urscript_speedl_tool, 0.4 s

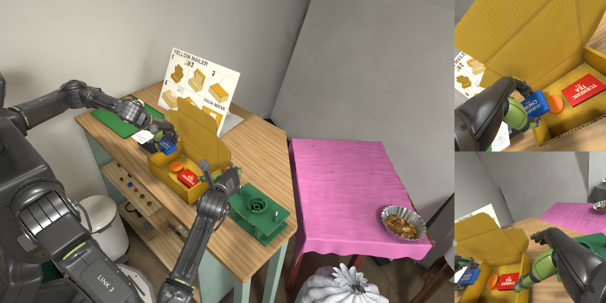R -36 703 688, -43 51 75, 87 0 50, 96, tips 15 -12 123, 21 106 124, 4 106 125, -13 107 122, -28 104 102. L -232 763 891, 0 100 0, -71 0 -70, 45, tips 15 -16 124, 24 -76 126, 7 -76 126, -10 -43 56, -22 -42 51. Base. Camera 883, 0 67 75, 100 0 0

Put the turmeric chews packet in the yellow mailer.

speedl(in_tool([0.000, 0.000, 0.000, 0.00, 0.00, 0.00]), a=5) # right
rq_move(0) # right
set_thumb([0.000, 0.000, 0.000]) # right
set_index([0.000, 0.000, 0.000]) # right
set_middle([0.000, 0.000, 0.000]) # right
set_ring([0.000, 0.000, 0.000]) # right
set_little([0.000, 0.000, 0.000]) # right
speedl(in_tool([0.100, -0.023, 0.027, 0.00, 0.01, 0.01]), a=5) # left
rq_move(174) # left
set_thumb([-0.003, 0.000, 0.000]) # left
set_index([0.000, 0.000, 0.000]) # left
set_middle([0.000, 0.000, 0.000]) # left
set_ring([0.000, 0.000, 0.000]) # left
set_little([0.000, 0.000, 0.000]) # left
set_base([0.000, 0.000, 0.000])
